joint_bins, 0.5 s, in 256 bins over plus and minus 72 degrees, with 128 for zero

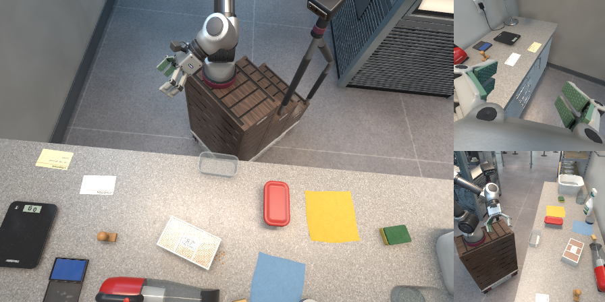R joints -52 -22 143 -66 56 -54, 631 47 300, 79 -21 -58, -44 -85 -28, 112. Camera 855 558 971, -31 -26 -92, -75 65 7

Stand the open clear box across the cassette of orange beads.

102 164 113 136 154 156 255
